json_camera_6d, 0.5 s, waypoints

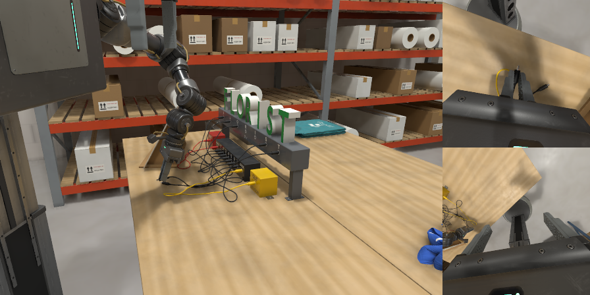R -100 -165 484, 1 95 32, -20 31 -93, 110. L -206 103 1110, -31 93 20, -39 -32 86, 11. Base. Camera 530, -1 -95 -32
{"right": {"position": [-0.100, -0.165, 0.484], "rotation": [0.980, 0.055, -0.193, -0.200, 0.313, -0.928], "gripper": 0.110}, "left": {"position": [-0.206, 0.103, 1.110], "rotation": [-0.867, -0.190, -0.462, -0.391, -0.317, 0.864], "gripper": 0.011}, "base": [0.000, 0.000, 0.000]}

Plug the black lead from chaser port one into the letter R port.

{"right": {"position": [-0.100, -0.165, 0.484], "rotation": [0.980, 0.054, -0.193, -0.200, 0.313, -0.928], "gripper": 0.110}, "left": {"position": [-0.155, -0.027, 1.142], "rotation": [-0.438, 0.165, -0.884, -0.884, -0.257, 0.391], "gripper": 0.000}, "base": [0.000, 0.000, 0.000]}
